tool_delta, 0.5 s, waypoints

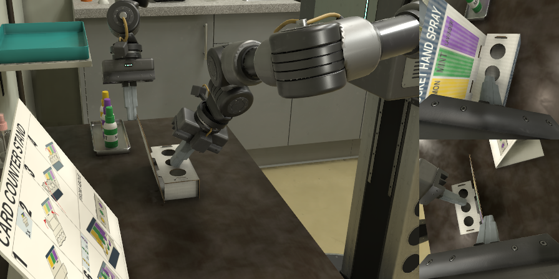R -163 421 1065, 10 91 -39, -97 0 -25, 0. L -62 504 1014, -53 82 21, 84 48 24, 0. Camera 1315, 1 41 91, 100 -2 0

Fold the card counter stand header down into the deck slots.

R500471498501500500501 L497503507499500500501
